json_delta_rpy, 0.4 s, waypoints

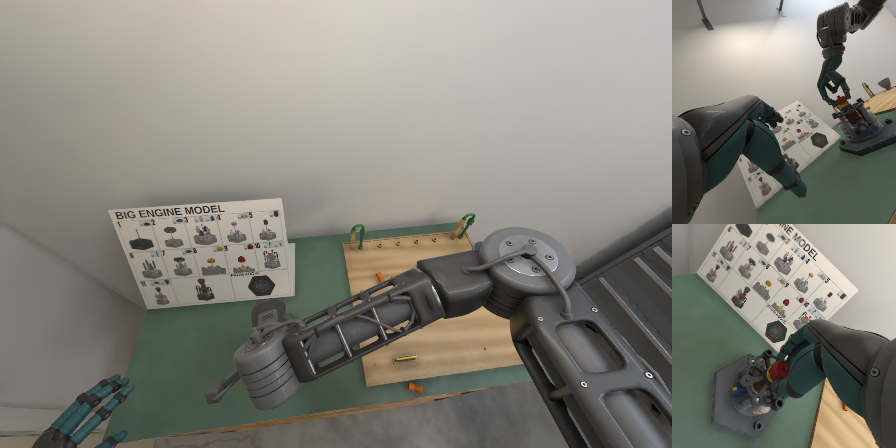R 405 107 153, 0 0 -100, 98 22 0, 31, tips 15 23 124, 24 69 126, 6 69 125, -10 43 56. L 299 376 150, 64 -42 -64, -55 34 -76, 96, tips 15 12 123, 21 -106 124, 4 -106 125, -13 -107 122. Base. Camera 235 -9 722, 62 -8 -78, -12 -99 0

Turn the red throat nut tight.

{"right": {"position": {"x": -0.1, "y": -0.4, "z": -0.5}, "rotation": {"roll": 0.2, "pitch": 0.3, "yaw": 47.2}, "grip": 0.37, "thumb": {"thumb_x": -0.2, "thumb_y": -0.9, "thumb_z": 0.0}, "index": {"index_x": 0.0, "index_y": 3.0, "index_z": -1.0}, "middle": {"middle_x": 0.0, "middle_y": 2.4, "middle_z": 0.0}, "ring": {"ring_x": 0.0, "ring_y": -2.4, "ring_z": 9.2}}, "left": {"position": {"x": 0.2, "y": 0.0, "z": 0.1}}, "base": {"forward": -0.2, "left": 0.0, "turn_left": 0.0}}
